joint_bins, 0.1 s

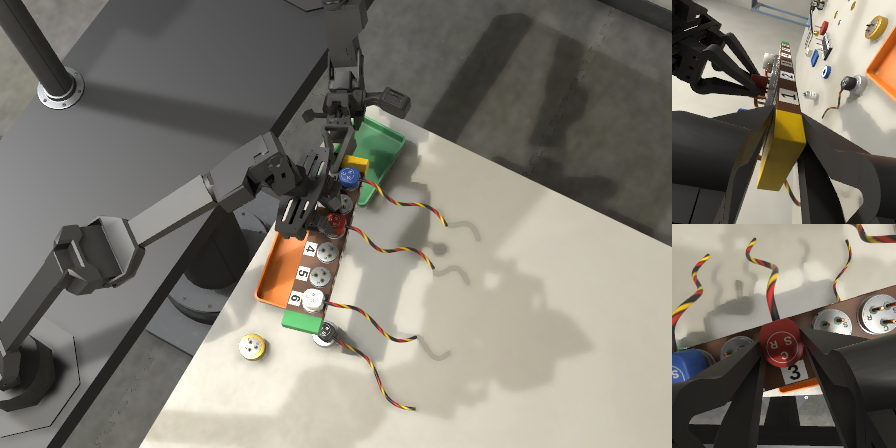R joints 59 41 35 159 -90 41, 421 -11 1034, 42 1 -91, 24 -97 10, 28. L joints 45 11 132 158 53 -79, 368 80 997, 47 -88 -3, 1 3 -100, 18. Camera 834 -439 2690, -23 24 -94, 84 54 -7

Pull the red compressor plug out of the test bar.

128 128 128 128 128 128 66 128 136 128 132 143 125 29
